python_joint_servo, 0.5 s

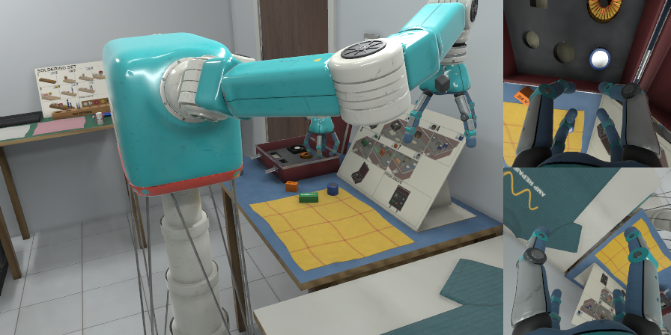R joints 66 81 -47 99 -82 103 125, 439 -417 344, 0 0 -100, 0 100 0, 126, tips 0 -73 123, 72 0 123, 0 72 123, -72 0 123. L joints 64 39 -71 78 -104 79 103, 513 201 87, -1 0 -100, 61 80 0, 48, tips 0 31 123, 30 0 123, 0 -31 123, -30 0 123. Torso joints 526. Base. Camera -145 -1058 620, 29 88 -37, 94 -34 -7
right.servo_j([1.158, 1.419, -0.828, 1.735, -1.437, 1.793, 2.175])
right.gripper.move(0.126)
right.move_thumb(0.000, -0.073, 0.123)
right.move_index(0.072, 0.000, 0.123)
right.move_middle(0.000, 0.072, 0.123)
right.move_ring(-0.072, 0.000, 0.123)
left.servo_j([1.123, 0.679, -1.244, 1.353, -1.818, 1.385, 1.802])
left.gripper.move(0.048)
left.move_thumb(0.000, 0.031, 0.123)
left.move_index(0.030, 0.000, 0.123)
left.move_middle(0.000, -0.031, 0.123)
left.move_ring(-0.030, 0.000, 0.123)
torso.move(0.526)
base.move(0.000, 0.000, 0.000)

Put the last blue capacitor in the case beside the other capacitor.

left.servo_j([1.173, 0.468, -1.275, 1.346, -1.866, 1.421, 2.011])
left.gripper.move(0.049)
left.move_index(0.031, 0.000, 0.123)
left.move_ring(-0.031, 0.000, 0.123)
base.move(0.000, 0.000, 0.001)
